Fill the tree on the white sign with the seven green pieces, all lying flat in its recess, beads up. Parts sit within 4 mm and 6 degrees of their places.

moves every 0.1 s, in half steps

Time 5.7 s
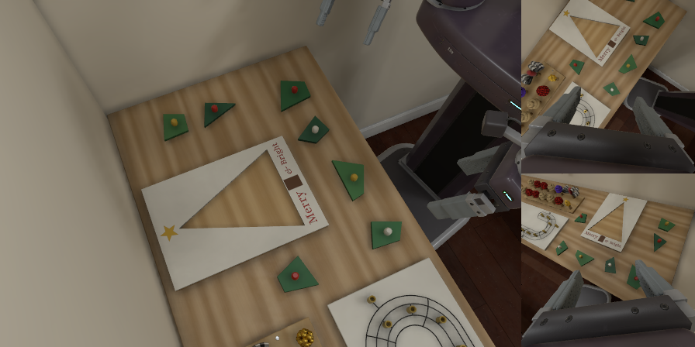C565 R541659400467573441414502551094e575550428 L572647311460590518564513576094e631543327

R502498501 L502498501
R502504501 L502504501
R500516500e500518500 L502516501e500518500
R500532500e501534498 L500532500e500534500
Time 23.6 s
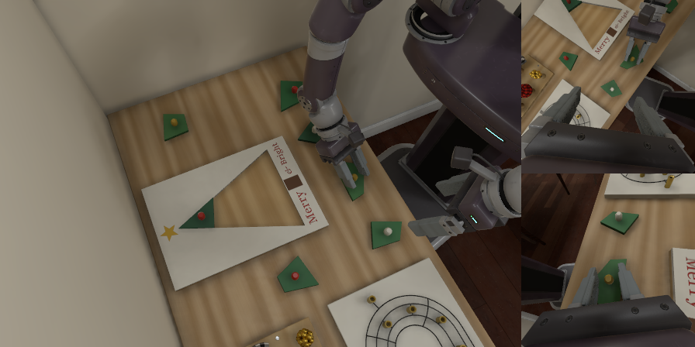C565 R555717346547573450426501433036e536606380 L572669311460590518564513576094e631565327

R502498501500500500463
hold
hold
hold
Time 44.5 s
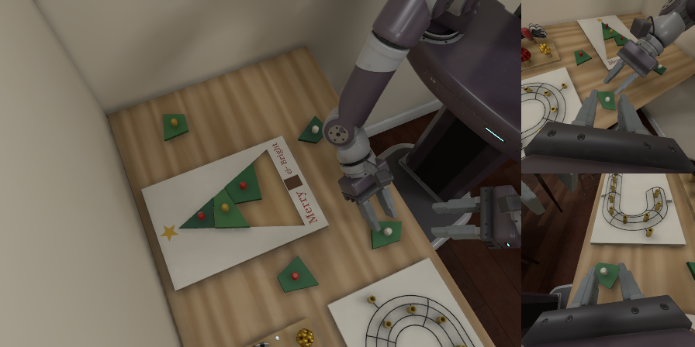C565 R563707317544568442420500440037e563611381 L579681309427566517522500598037e631576312

R524522491
R543546482
R539548483
R523536488
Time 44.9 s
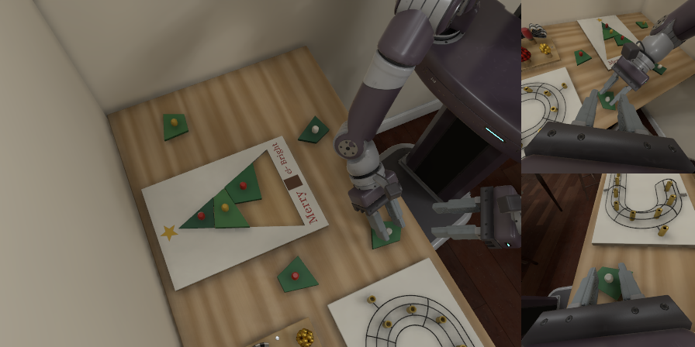C565 R569714314544568442421500439037e565616378 L579681309427566517522500598037e631576312

R510520495
hold
hold
hold
hold
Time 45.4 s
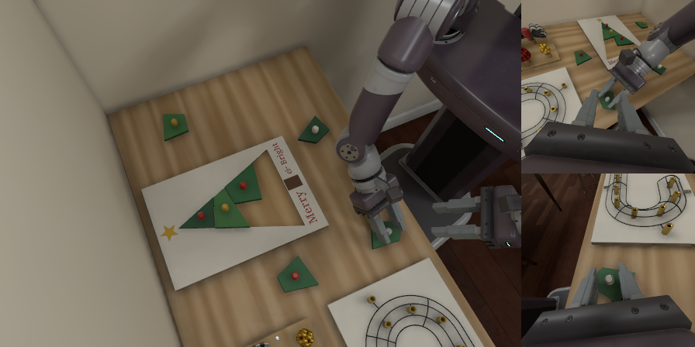C565 R571716313544568442420500439037e565618377 L579681309427566517522500598037e631576312

R499498502500500500463
hold
hold
hold
hold
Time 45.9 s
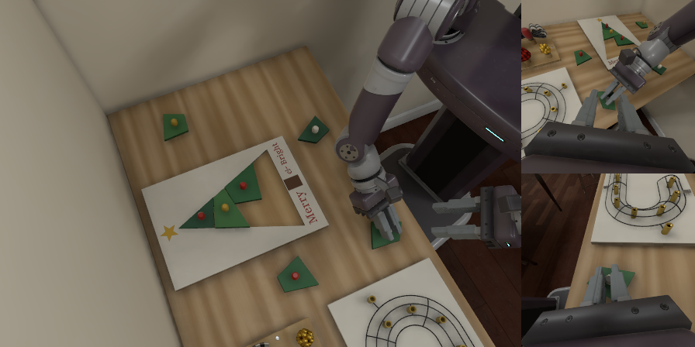C565 R570716313544568442420500439014e565618377 L579681309427566517522500598037e631576312

hold
R493474502498504499500
R475448505496510499500
R441442509496528499500 L501498503
R406448512498548499500
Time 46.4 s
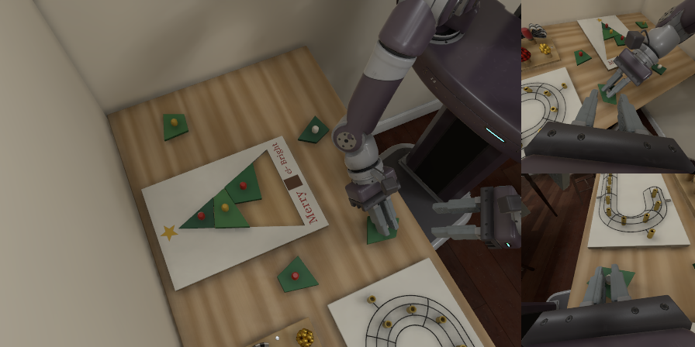C565 R564708314538567436415499448014e565612381 L579681309427566517522500598037e631576311

R386462515500562500500
R375474517502570501500
R371484518502572501500e497486524
R368488519502574501500e494492513
